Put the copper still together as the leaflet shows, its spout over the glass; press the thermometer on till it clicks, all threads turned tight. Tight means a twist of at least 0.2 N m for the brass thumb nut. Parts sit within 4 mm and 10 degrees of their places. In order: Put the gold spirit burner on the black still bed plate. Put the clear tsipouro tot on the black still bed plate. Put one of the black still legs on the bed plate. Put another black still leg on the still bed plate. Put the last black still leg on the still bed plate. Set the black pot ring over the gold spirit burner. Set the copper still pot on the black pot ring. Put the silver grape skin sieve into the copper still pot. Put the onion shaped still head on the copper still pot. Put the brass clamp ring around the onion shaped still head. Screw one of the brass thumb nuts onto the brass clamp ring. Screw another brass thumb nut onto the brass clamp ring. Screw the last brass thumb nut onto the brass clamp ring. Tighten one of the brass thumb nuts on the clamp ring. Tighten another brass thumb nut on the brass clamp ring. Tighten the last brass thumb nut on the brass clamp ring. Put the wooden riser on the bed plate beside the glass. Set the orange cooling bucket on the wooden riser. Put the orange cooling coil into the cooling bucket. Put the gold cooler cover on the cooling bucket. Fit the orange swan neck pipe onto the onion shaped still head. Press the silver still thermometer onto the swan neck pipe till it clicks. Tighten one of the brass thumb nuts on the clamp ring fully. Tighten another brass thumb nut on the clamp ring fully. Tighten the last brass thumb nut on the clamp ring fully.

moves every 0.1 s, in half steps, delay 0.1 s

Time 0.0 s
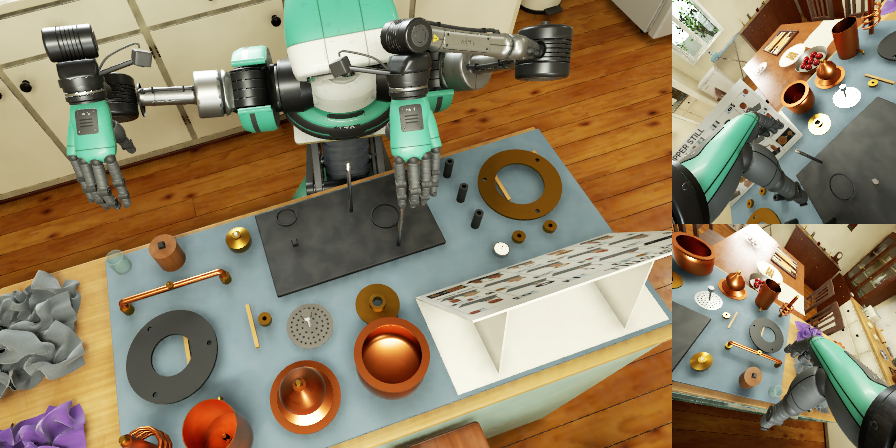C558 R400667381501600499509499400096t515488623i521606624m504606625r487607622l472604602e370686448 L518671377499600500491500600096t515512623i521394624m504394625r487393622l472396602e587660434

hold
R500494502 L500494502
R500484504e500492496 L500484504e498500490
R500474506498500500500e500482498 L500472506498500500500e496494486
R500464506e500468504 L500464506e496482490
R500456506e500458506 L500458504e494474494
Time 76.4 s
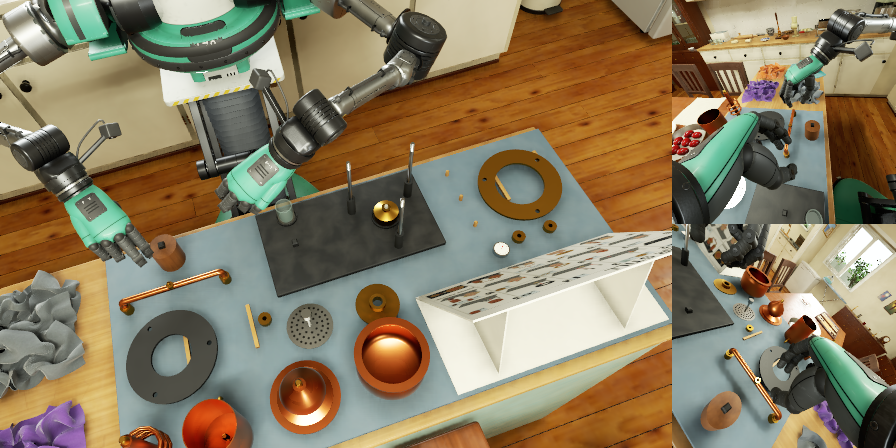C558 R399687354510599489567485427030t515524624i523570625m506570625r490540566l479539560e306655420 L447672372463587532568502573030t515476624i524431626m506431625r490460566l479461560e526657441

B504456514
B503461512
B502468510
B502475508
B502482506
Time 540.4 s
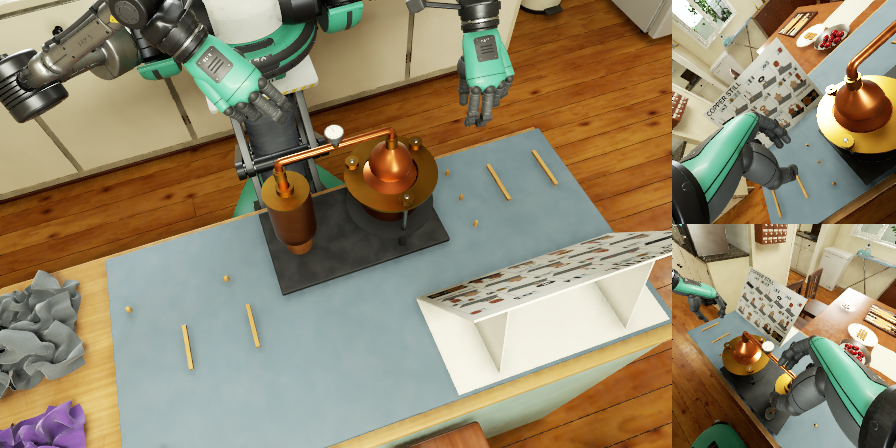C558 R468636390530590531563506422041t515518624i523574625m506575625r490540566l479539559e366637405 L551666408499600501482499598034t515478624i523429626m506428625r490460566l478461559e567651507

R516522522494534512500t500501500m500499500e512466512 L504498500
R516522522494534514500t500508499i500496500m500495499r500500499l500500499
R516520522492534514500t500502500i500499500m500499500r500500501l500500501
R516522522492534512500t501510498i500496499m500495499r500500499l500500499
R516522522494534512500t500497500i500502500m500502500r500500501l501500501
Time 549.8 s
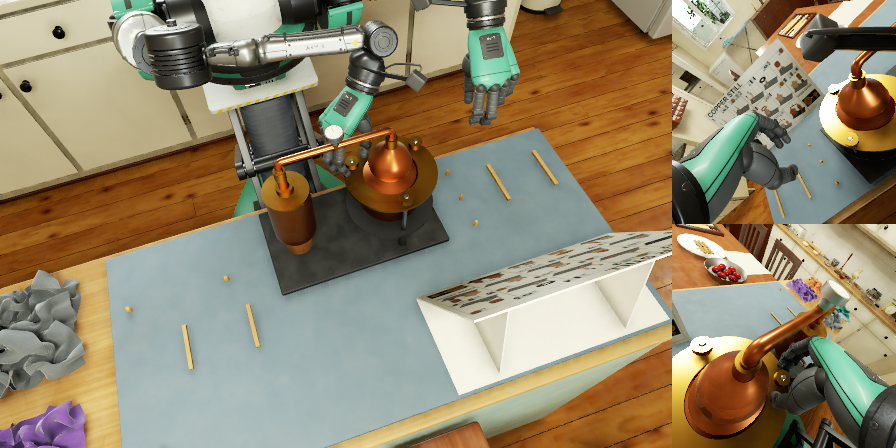C558 R499683396509599490426500433036t514520624i523571625m506572625r490540565l479539559e429634415 L552666408499600501483499599034t515478624i523429626m506428625r490460566l478461559e567652507

R498500500500484500500t501503500i500498500m500498500
R496500500500472500500t501515497i500492499m500492498r500500498l500501498
R496500500500466500500t500501500i501500500m500499500r500501500l500500501
R496500500500464500500i500502500r500500501l500500501
R498498500500464500500t499493501m500504501r500500501e466488487
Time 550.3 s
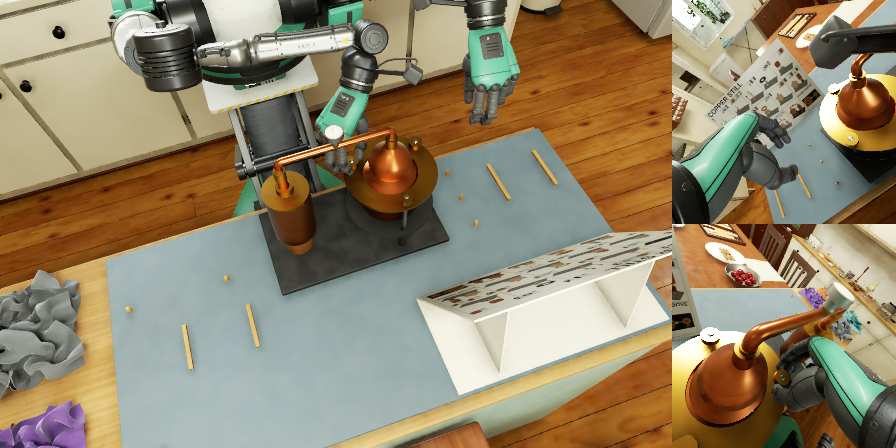C558 R499683396511599491439500421022t516529623i524566625m506567624r490540565l479539558e424633413 L552666408499600501483499599034t515478624i523429626m506428625r490460566l478461559e567651507

R498498500502466500500i500502500
R498500500502466500500t500499500m500501500
R498500500500466498500
R498500500500466498500
R498500500500464500500
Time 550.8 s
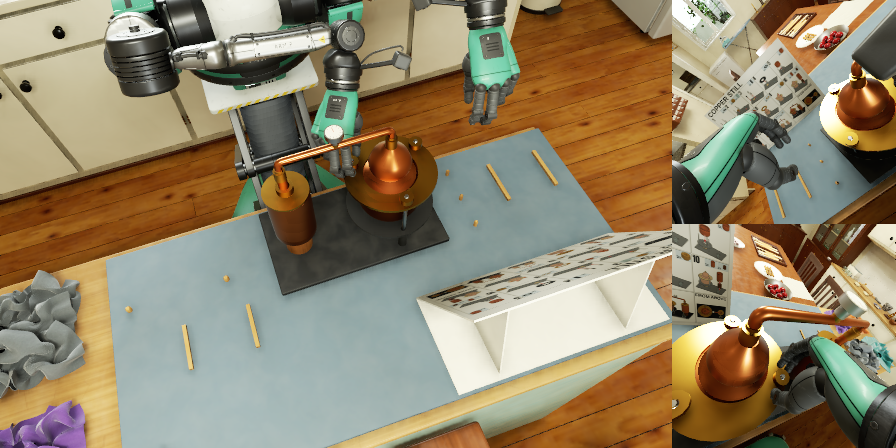C558 R498683396514599495468500405032t515523624i524570625m506570625r490540566l479539560e415631409 L553666408499600501483499599034t515478624i523429626m506428625r490460566l478461559e567652507

R500500500500464500500e468498489
R500500500500468500500
R498500500502480500500
hold
R500500500500500500500
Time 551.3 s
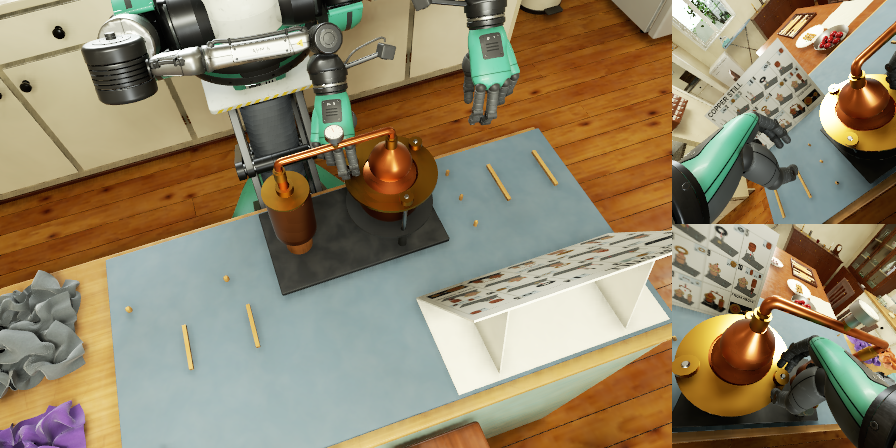C558 R498683396515599500497500400032t515523624i524570625m506570625r490540566l479539560e407631406 L552665408499600501483499599034t515478624i523429626m506428625r490460566l478461559e567652507

Rt500503500i500498500m500498500
Rt500505500i500496500m500496500
Ri500496500m500496500
Rt500504500i500496500m500496500
Rt500504500i500496500m500496500
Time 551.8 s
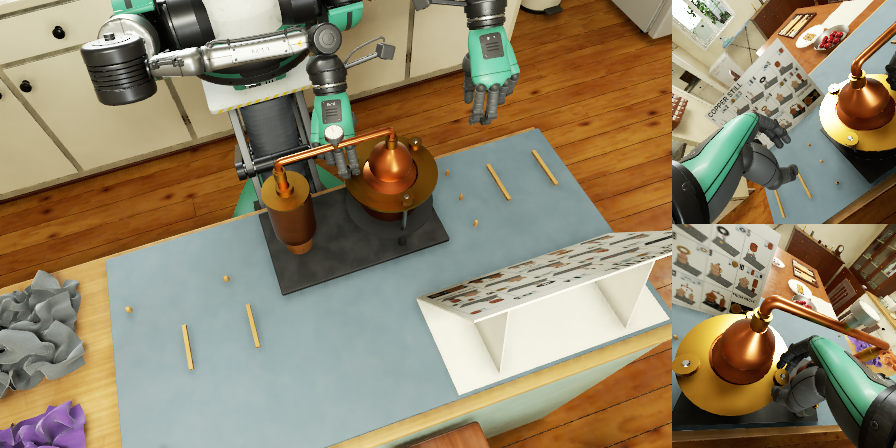C558 R498683396515599500497500400025t515527624i524567625m506567625r490540566l479539560e407631406 L552666408499600501483499599034t515478624i523429626m506428625r490460566l478461559e567652507

Rt500504500i500496500m500496500
Rt500500499i500499500m500500501
Rt502520493i498491497m500491496r500500498l500500498
Rt505539481i497481492m499482491r500500497l501500497
Rt508549470i496474488m498475486r500500497
R500498500500502500500r500500497l501501497
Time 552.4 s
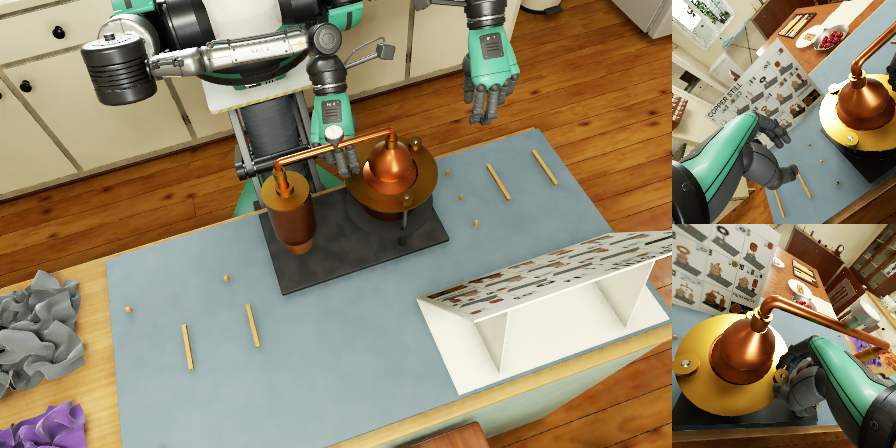C558 R498683396514599500497500400017t515532623i524564625m506564624r490540564l479539558e407631406 L553666408499600501483499599034t515478624i523429626m506428625r490460566l478461559e567652507

R500498500500514500500i495474489m498475487r500500497
R502498500500528500500r500500497l500500498
R502498500500534500500t507547470i492476489r500500497l500500498
R502498500498534500500
R500498498498536500500t511546471i490480490m499474486r500501497l500501498
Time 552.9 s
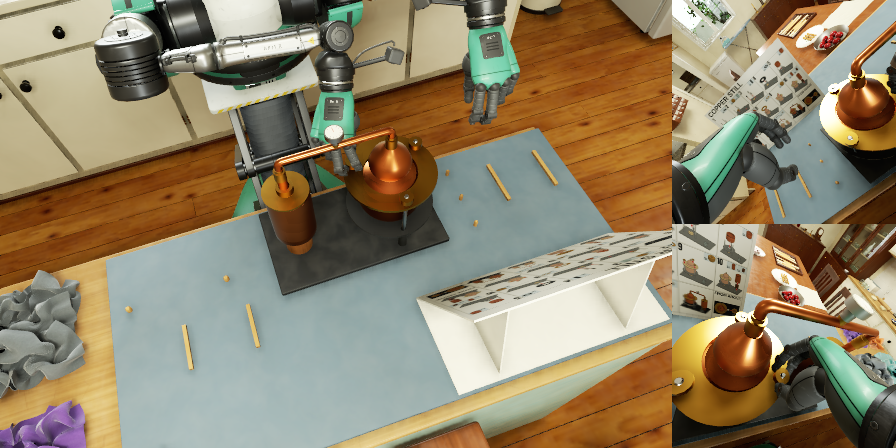C558 R498683397514599497477500403012t512534623i530559624m506564625r490540560l479540554e412631407 L553665408499600501483499599034t515478624i523429626m506428625r490460566l478461559e567652507

R500498498500536500500e532496517
R498498498500534500500
R498498498500534500500t516546470m498472484r499501499l500501498
R498498498500536498500
R498496500500536498500t519545470i490482490r500501499
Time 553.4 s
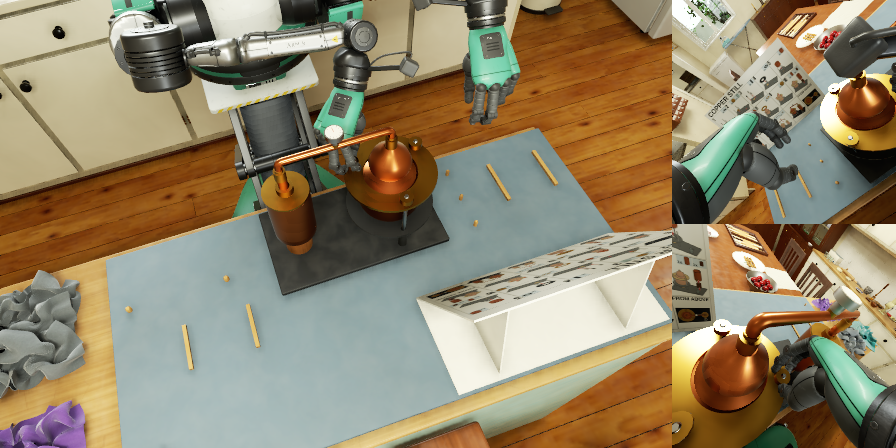C558 R499683397512599493447500415010t507535622i530555623m507566625r490541557l478541552e421631411 L553666408499600501483499599034t515478624i523429626m506428625r490460566l478461559e567652507

R498496500500536500500
R496496500500534500500t523545471i491480489m497469483r500501499
R494496502500522500500
Rt525546470m498472484
Rt523546469i494473487m499475485
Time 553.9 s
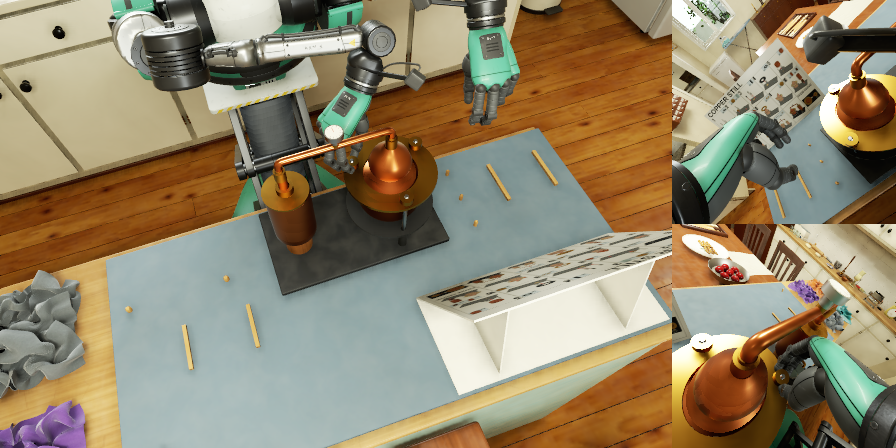C558 R498683397509599490427500432012t507534622i527561625m506562624r490543556l478541551e428634414 L552665408499600501483499599034t515478624i523429626m506428625r490460566l478461559e567652507

Ri492472486m499477487
Rt518539479i493476489m500485492
R504498496t506514496i499491497m500495498
Rt499500500i502499500m500502501
Rt499499500i504499500m501504501
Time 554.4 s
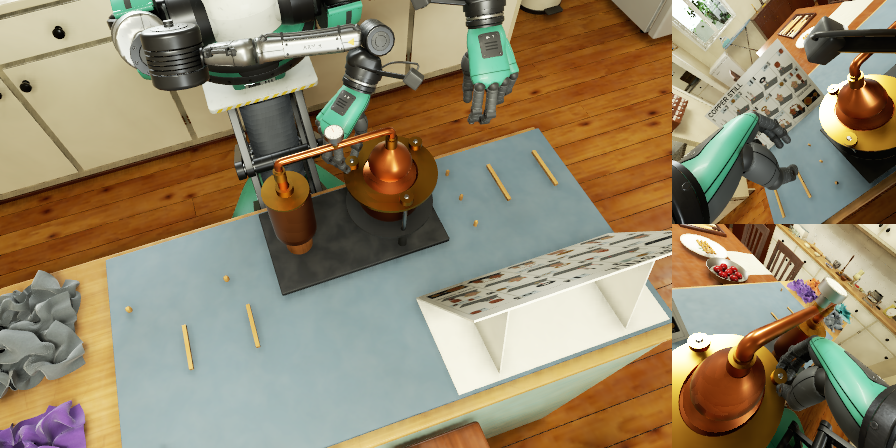C558 R498683397509599490427500432013t509533623i524565626m504558622r490543556l478541551e428634414 L552665408500600501483499599034t515478624i523429626m506428625r490460566l478461559e567652507

Rt500499499i502500499m501503500
Rt501499499i501501499m500503500
Rt502494500i501505500m500506501r500499501l500499501
Rt505490501i499508500m501512501r500497503l501498503
Rt506491501i497505500m502513501r500498506l500498505
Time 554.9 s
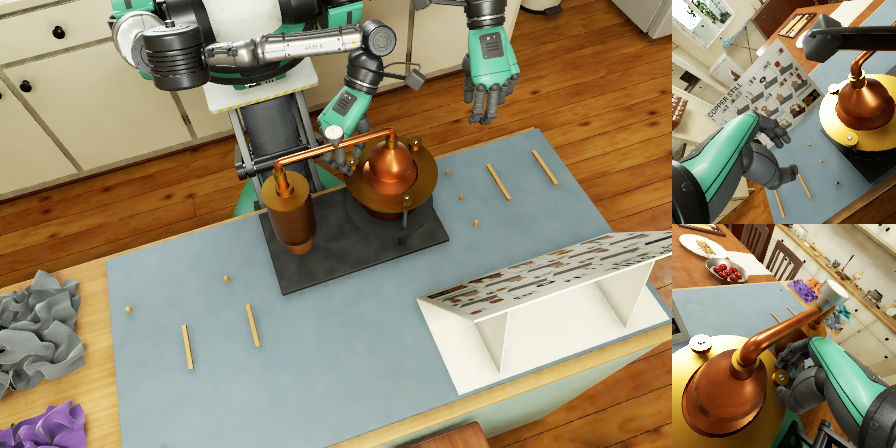C558 R498683396509599490427500432023t509528623i528568625m504565624r490542557l478541551e428634414 L552666408499600501483499599034t515478624i523429626m506428625r490460566l478461559e567652507

Rt505496501m502507501
Rm501500501r500500503l500500502
Rt501501501i499500500m500496501r500500502l500501503
Rr500500502
Rr500500502
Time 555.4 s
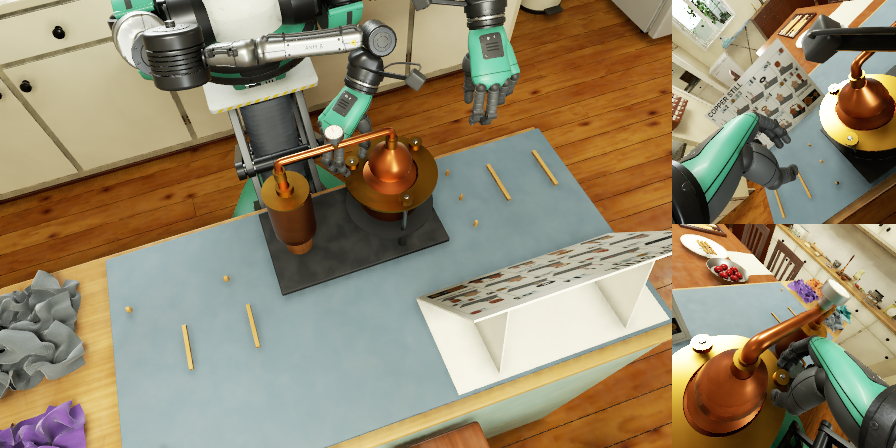C558 R499683396509599490427500432035t515522624i524571625m506572625r490540563l478540557e428634414 L552665408499600501483499599034t515478624i523429626m506428625r490460566l478461559e567652507

Rr500500502l501500501
R500498500500498500500t500501500i500499500m500499500r500500502l501499502
R498498500500484500500t501506499i499498500m500497499l501499501
R498500502500470498500t500501500i500499500m500499500r500500501
R498500502500464498500e468488485
R498500500500464500500
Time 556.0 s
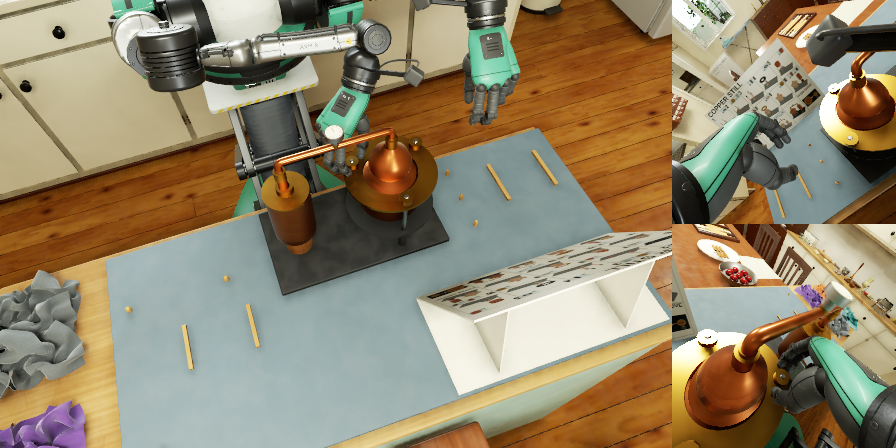C558 R499683397511599491435500424029t515526624i523570625m506570625r490540566l479539559e425633413 L553666408499600501483499599034t515478624i523429626m506428625r490460566l478461559e567652507

R498500500500464500500t500499500
R498500500500464500500
R498500500500464500500
R498500500500464500500e468492489
R498500500502464500500
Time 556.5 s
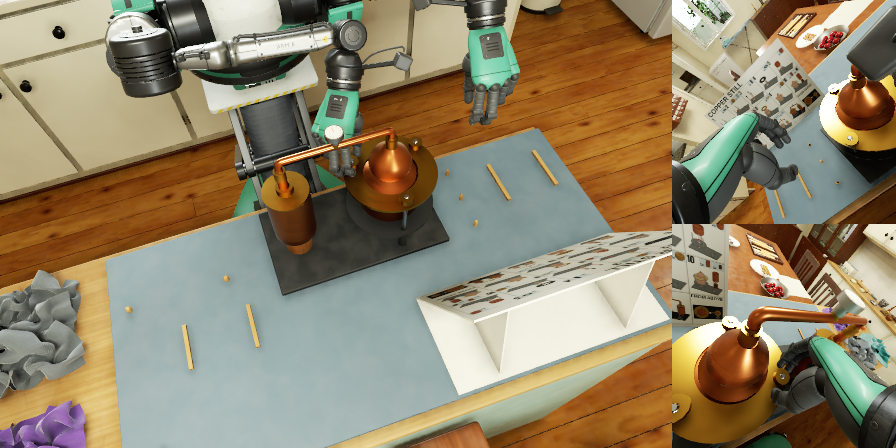C558 R498683397514599495465500406031t515524624i524570625m506570625r490540566l479539559e416632409 L553666408499600501483499599034t515478624i523429626m506428625r490460566l478461559e567652507

R500500500502464500500
R500500498500462500500
R500500498500466500500
R500500500500480500500m501501500
hold
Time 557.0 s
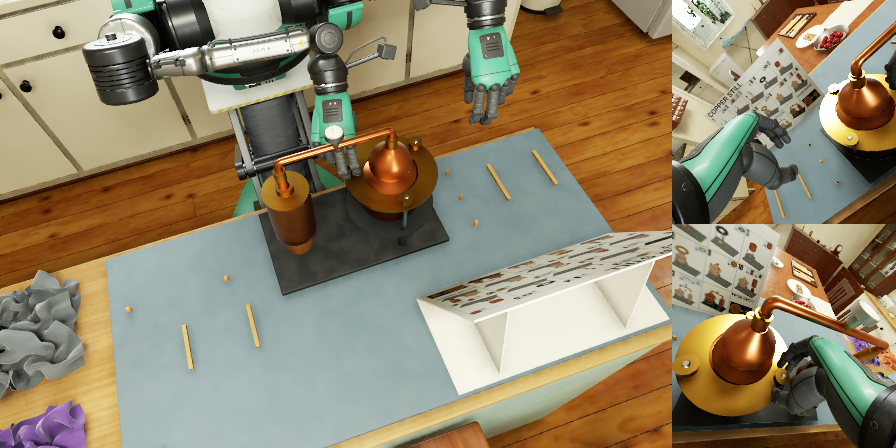C558 R498683396514599500499500400031t515524624i524570625m506570625r490540566l479539559e407632405 L552666408499600501483499599034t515478624i523429626m506428625r490460566l478461559e567652507

Rm501502500
R500500500t500502500i500498500m500498500
Rt500504500i500496500m499496500
Rt500504500
Rt500504500i500496500m500496500
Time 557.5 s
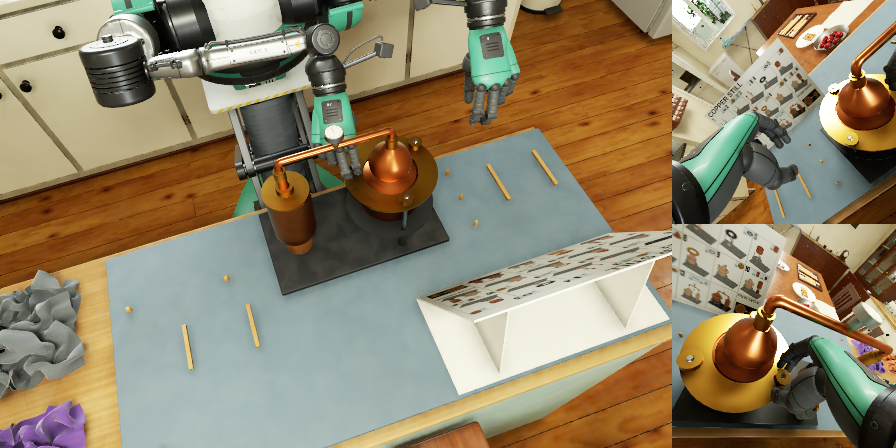C558 R498683397514599500501500400028t515525624i524568625m507569625r490540566l479539559e407632405 L553666408499600501483499599034t515478624i523429626m506428625r490460566l478461559e567652507

Rt500504500i500496500m500496500
Ri500496500m500498500
Rt500501500i500501500m500501500
Rt502519494i498491497m500491496r500500499l500500499
Rt505537483i497481493m499481492r500500497l500500497
Rt507548470i496473488m498474486
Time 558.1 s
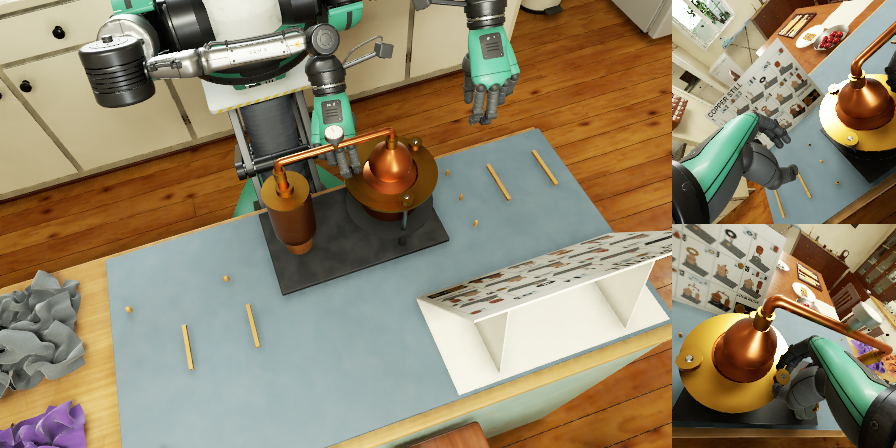C558 R498683396514599500501500400018t515531624i524564625m506566625r490540565l479539559e407632405 L552666408499600501483499599034t515478624i523429626m506428625r490460566l478461559e567652507

R500498500500502500500r500500497
R500498500500514500500t507547470i496474488m498474487r500500497l501501498
R500498502500530498500l501501498
R500498502500538500500r500500497l501501498e532492515
R498498500500538500500r500500497l500500498
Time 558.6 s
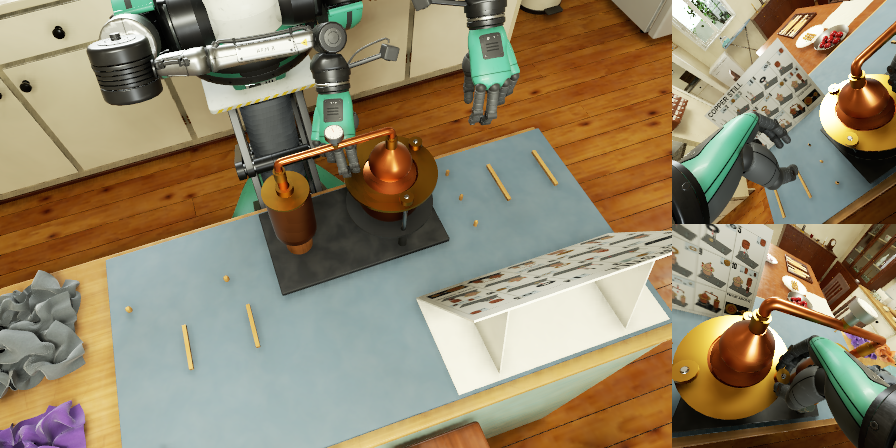C558 R499683397515599498487500401016t513533623i524563625m507566625r490540561l479540555e410632406 L553666408499600501483499599034t515478624i523429626m506428625r490460566l478461559e567652507

R498498500500538500500m497472485l500500498
R496498500500538500500
R494498502500538500500t514546470i496476489r500501498l500501498
R494498502500538500500
R494498502500540500500t518546471m496470484e534504517
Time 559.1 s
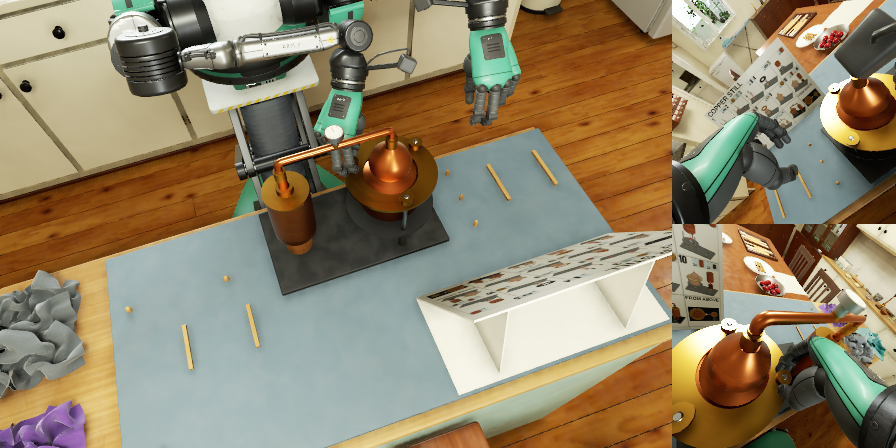C558 R499683396513599493454500411015t506534622i523561625m509566625r490540557l479541552e419632410 L553666408499600501483499599034t515478624i523429626m506428625r490460566l478461559e567651507

R494498504500540500500t520546470r499502499l500501499
R492498506500540502500
R492498506500536502500t523547470
R492498508500522500500
R492498508500510500500
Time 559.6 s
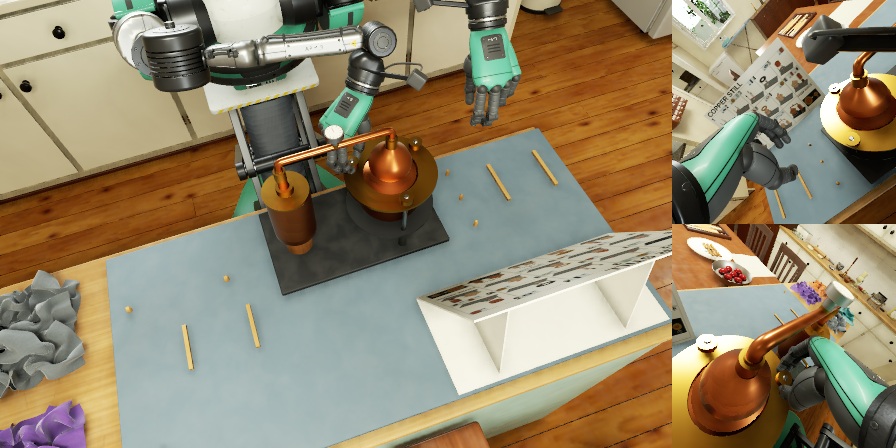C558 R499683396510599489427500431015t505533622i521561625m508566625r490542556l478542551e428634414 L553666407499600501483499599034t515478624i523429626m506428625r490460566l478461559e567651507

Rt523547468m497470483r500501500
hold
hold
Rt522546472i499478490m498473485
Rt511522493i500489497m498487495
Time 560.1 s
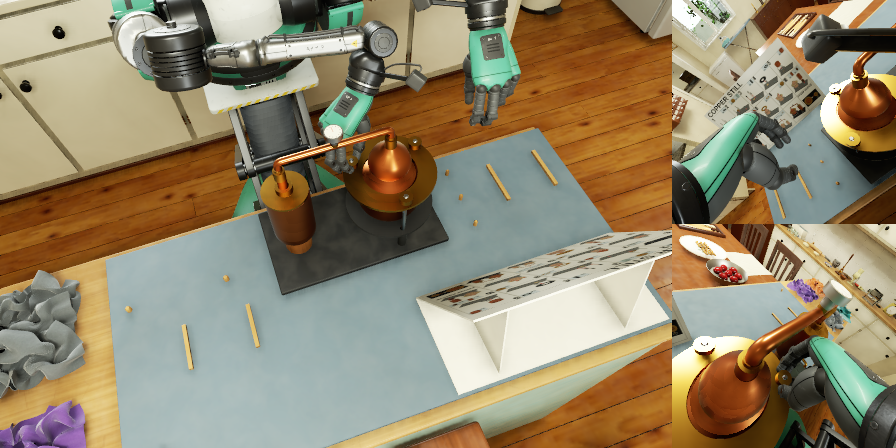C558 R499683396510599489426500433015t507533622i521562625m507566625r490543556l478542551e429634415 L553666407499600501483499599034t515478624i523429626m506428625r490460566l478461559e567651507

Rt499500500i499500500m501500500
Rt497499500i497501500m503503501
Rt498498499i498501499m502503500
Rt499499499i499501499m501503500
Rt500497500i499502500m500504500
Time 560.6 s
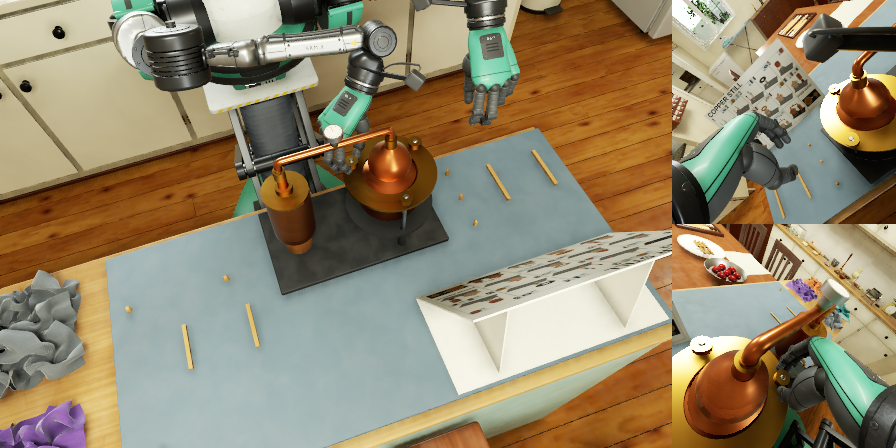C558 R498683396509599489426500433021t506530623i523565625m507568625r490543556l478542551e428634415 L553666408499600501483499599034t515478624i523429626m506428625r490460566l478461559e567651507

Rt504491501i499508500m500507500r500498503l500498504
R500498500t506492501i500510500m499504500r500497504l500499503
Rt506495501i501507500m499500500r500498506l501498506
Rt505499501i502500500l501499503
Ri501497500r500500503l500500503
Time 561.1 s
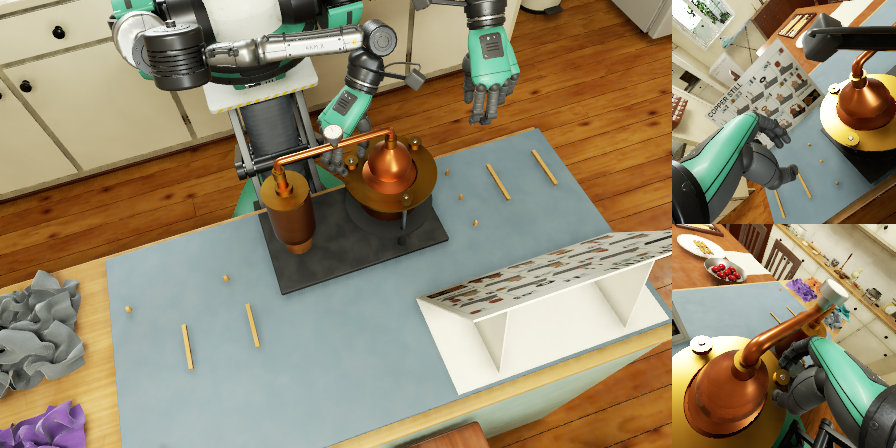C558 R498683397509599489426500433036t512522624i523575625m506573625r490540561l478540556e429634415 L553666408499600501483499599034t515478624i523429626m506428625r490460566l478461559e567651507

Rr500500502l500500502
Rr500500502
Ri500499500r500500502l500500502
Rr500500502
R500500500500488500500l501500501
R498500500502474500500e476486492
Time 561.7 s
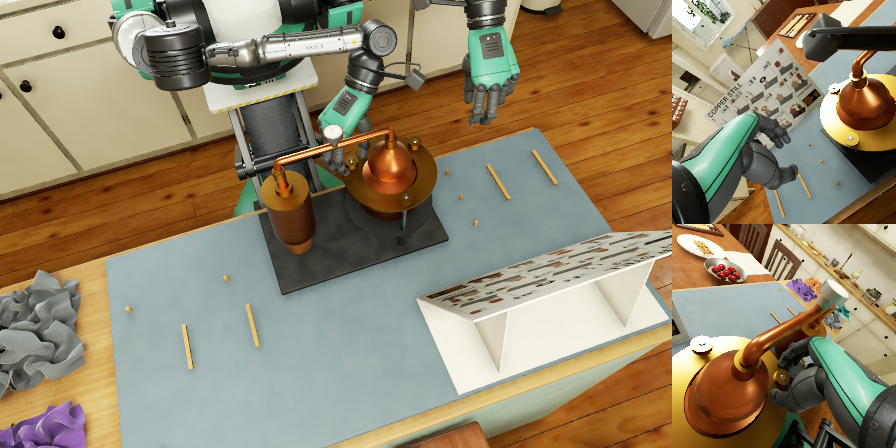C558 R499683397509599489426500432034t515522624i523571625m506572625r490540565l478540559e429634415 L553666408499600501483499599034t515478624i523429626m506428625r490460566l478461559e567651507

R498500500502466500500
R498498500500464500500
R498500502500464500500
R500500502500464500500
R500500500500464500500
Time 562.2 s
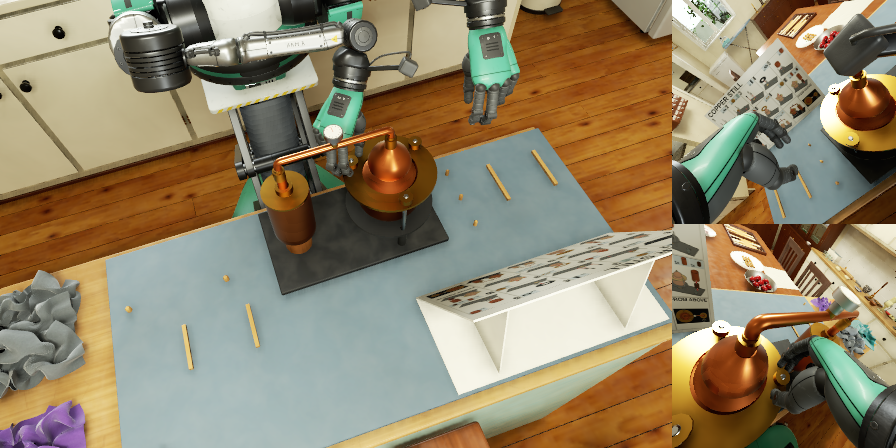C558 R498683397512599493452500412034t515522624i523571625m506571625r490540566l479540559e421631411 L552665408499600501483499599034t515478624i523429626m506428625r490460566l478461559e567652507

R500500500502464500500
R498500500502466498500
R498500500500466498500
R500500500500464500500e466496489
R500500500500464500500
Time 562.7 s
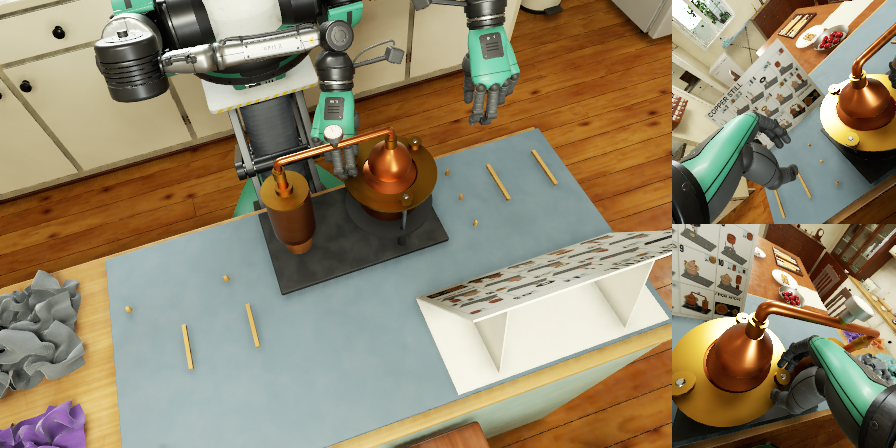C558 R498683397514599498484500401033t515522624i523571625m506571625r490540566l479540559e412632407 L552665408499600501483499599034t515478624i523429626m506428625r490460566l478461559e567652507

R500500500500476500500
R500500500500490500500
hold
hold
R498500500
R496500500t500503500i500498500m500498500
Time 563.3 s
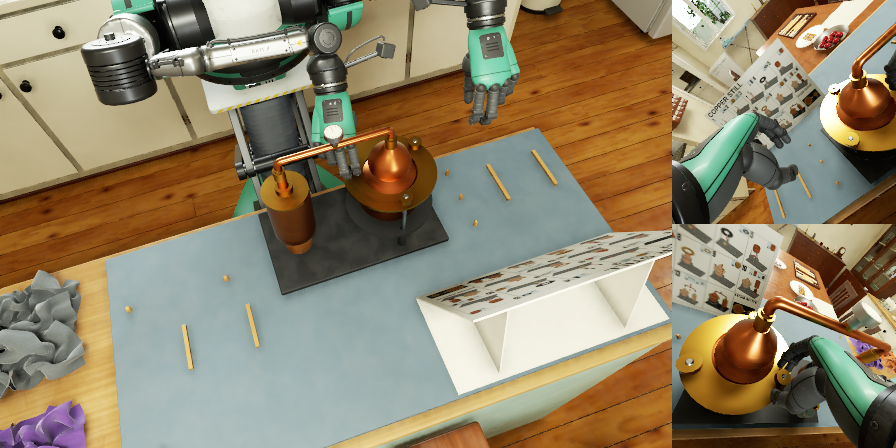C558 R499683397514599500498500400033t515522624i523571625m506571625r490540566l479540559e408631406 L553666408499600501483499599034t515478624i523429626m506428625r490460566l478461559e567652507

Rt500505500i500496500m500495500
R498500500t500505500
Rt500505500i500496500m500495500
Rt500505500i500496500m500495500
Rt500505500i500496500m500499500
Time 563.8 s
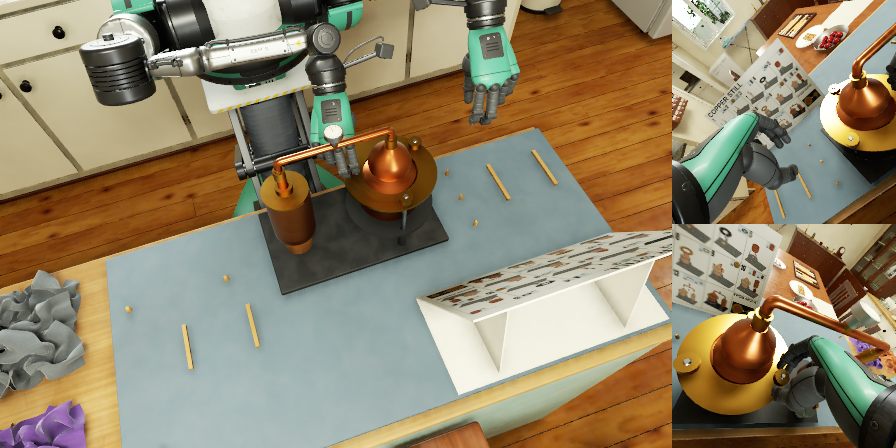C558 R498683397515599500498500400024t515528625i523567625m506566625r490540566l479540559e407631405 L552666408499600501483499599034t515478624i523429626m506428625r490460566l478461559e567652507

Rt500500499i500501500
Rt502520493i499491497m499490496r500500499l500500499
Rt505538481i497481493m499480491r500500497l500500497
Rt508549469i496473488m499473485
Rt507548470m499474486r500500497
Ri494476489m499474486r500500497l501501498
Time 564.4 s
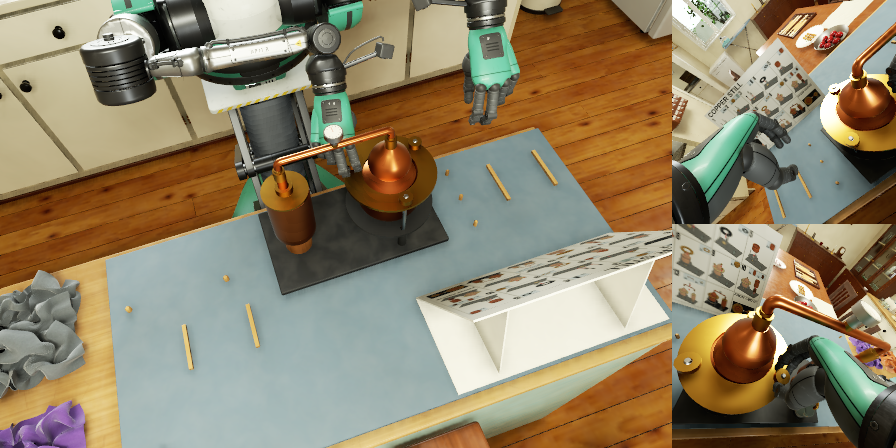C558 R498683397514599500498500400013t515533623i529559623m505564625r490540563l479540557e407631405 L553666408499600501483499599034t515478624i523429626m506428625r490460566l478461559e567652507

R498498498i490486493m500472485l501501498
Rt508546470r500500497l500501498
Ri491483492l500500498
Rr500501497l500500498
hold
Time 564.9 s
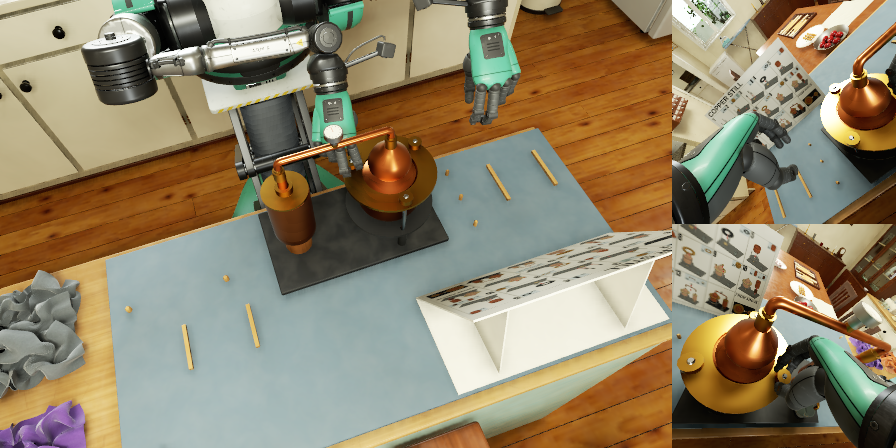C558 R499683397514599499499500400013t513534623i526559624m505566625r490540559l479541554e407631406 L553666408499600501483499599034t515478624i523429626m506428625r490460566l478461559e567652507

R494498496502504500500t510546471i494480491m500471484r500501498l500501498
R496498498502516500500
R496498498500530500500
R494498498500538500500i493480490m500470483r499501499
R494498498500538500500
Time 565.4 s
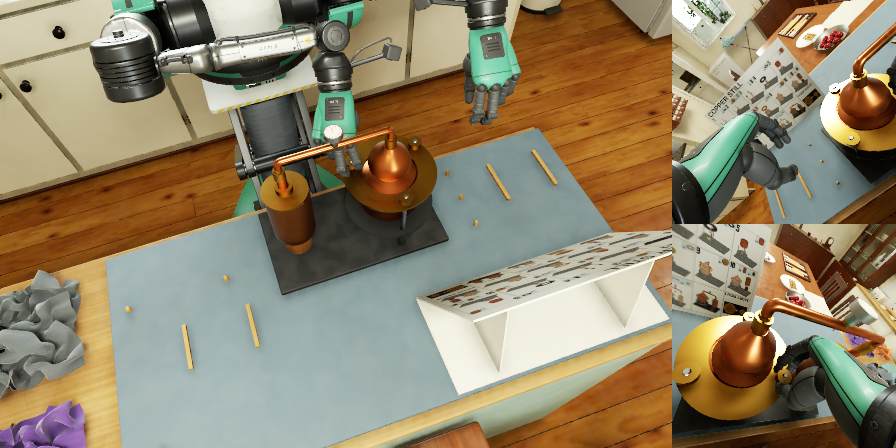C558 R499683397514599498485500401012t511535623i526558624m505567625r490541557l478542552e410631407 L553666408499600501483499599034t515478624i523429626m506428625r490460566l478461559e567652507

R490498498500524500500
Rt519545471i498482491m500467482r500502499l500500499
Rt518546471i500482491m499470485
hold
R484498502500506500500
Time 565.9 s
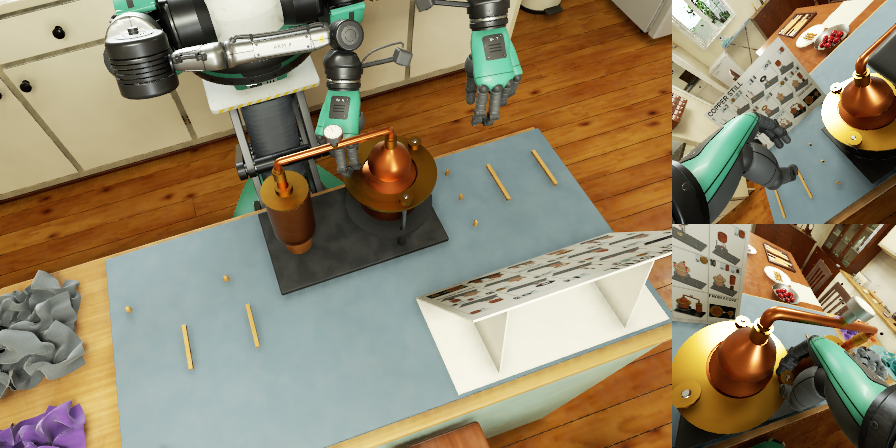C558 R500683397514599496473500404012t505535622i522556623m507568626r490543556l478542551e415631408 L553666408499600501483499599034t515478624i523429626m506428625r490460566l478461559e567652507

R484498500500520500500
R484498500502532500500e524496512
R484498502502538502500
R484498504500538502500
R482498504500526500500
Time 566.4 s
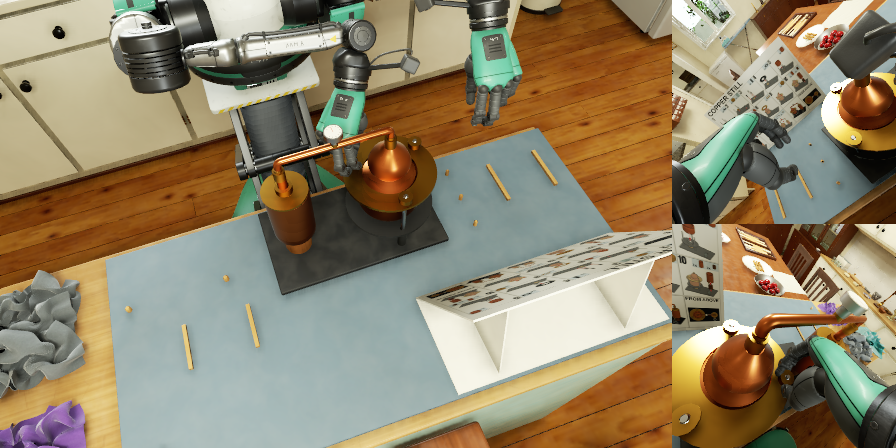C558 R500683396513599493452500412010t502536621i523554622m509569626r490543556l478542551e420631411 L554666408499600501483499599034t515478624i523429626m506428625r490460566l478461559e567652507

Rt520544473
hold
hold
R482496506502518502500
R482496506502534500500
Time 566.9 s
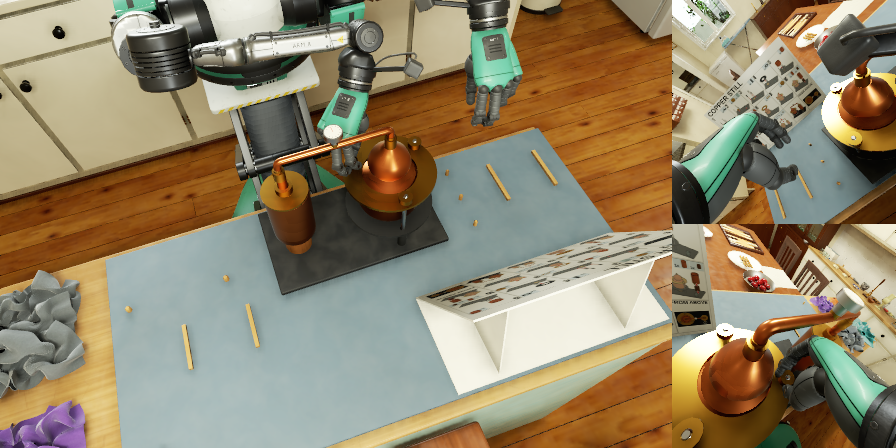C558 R500683396512599492445500416009t500536621i522552622m509568626r490543556l478542551e422632412 L553666407499600501483499599034t515478624i523429626m506428625r490460566l478461559e567652507

R484496506500538500500
R482496508500536500500i498491495
R482496510502524500500
hold
hold
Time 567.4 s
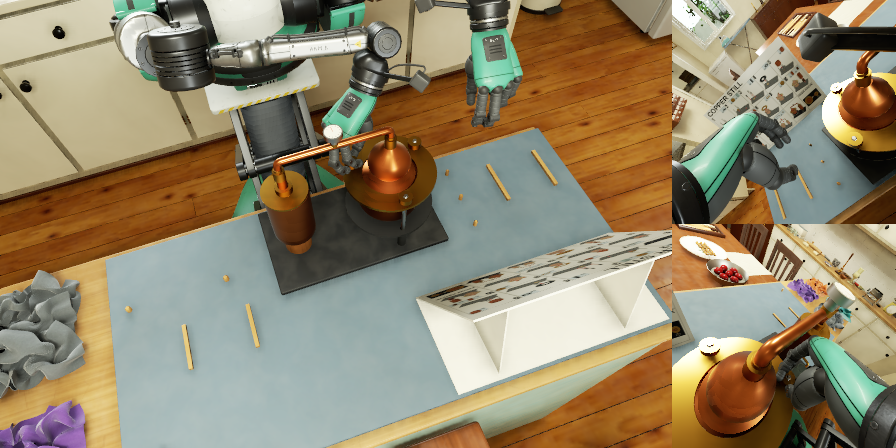C558 R501683395510599489425500433004t496538619i521546618m509568626r490543556l478542551e429634415 L554666407499600501483499599034t515478624i523429626m506428625r490460566l478461559e567652507

hold
Rt519535484i500496498m496477490
Rt506513497i500499500m498491498
Rt499500500i500501500m499500500
Rt499498500m500501500
Rt500498499i500503500m500501499
